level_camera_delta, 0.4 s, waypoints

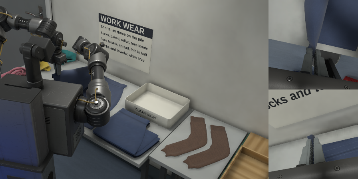R -149 953 1820, 41 64 65, 80 7 -59, 5. L -368 855 1483, 2 100 6, 81 2 -59, 6. Base. Camera 1847, 3 54 84, 100 -5 0

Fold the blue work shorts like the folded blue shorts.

R522504485501500503495 L537510474498500502501 B500500500
